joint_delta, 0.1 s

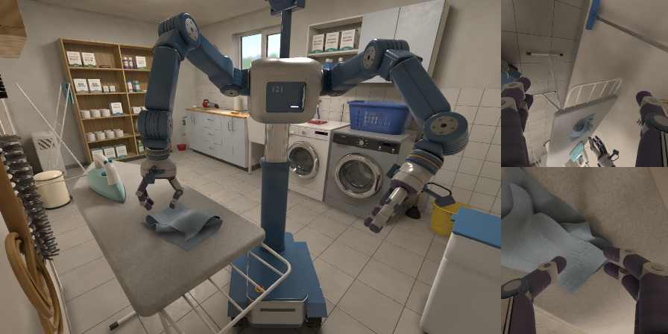R joints 124 24 86 149 40 -93, 558 -401 964, -5 -10 -99, 12 -99 9, 46, tips 0 -31 146, 12 31 147, -12 32 146. L joints 108 4 54 46 -52 110, 730 128 1012, 20 -57 -79, 75 -43 50, 126, tips 0 75 145, 12 -74 147, -12 -74 147. Torso joints 838. Camera 1152 -136 1296, -94 -1 -34, -1 100 0

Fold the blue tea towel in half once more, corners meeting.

R502491505492489615501t500499500i500500500m500499500 L501500502501500499500
